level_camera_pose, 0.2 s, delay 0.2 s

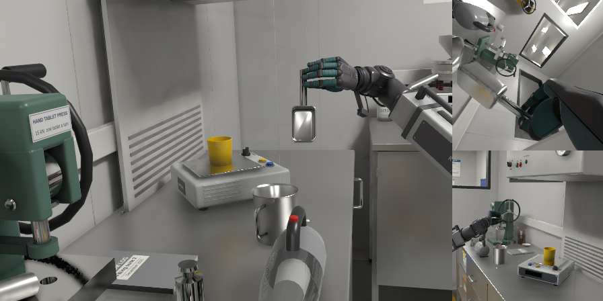R 198 114 1224, -100 2 8, -8 -32 -94, 12, tips 15 33 122, 21 60 122, 4 60 123, -12 59 118, -28 58 108. Camera 1315, -1 22 98, 100 6 0
R549528556400502508492468406012t500500500i500500500m500500500r500500500l500500500

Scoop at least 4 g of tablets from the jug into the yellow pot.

R538522534400505504496490401000t501520492i500493498m500495498r500496499
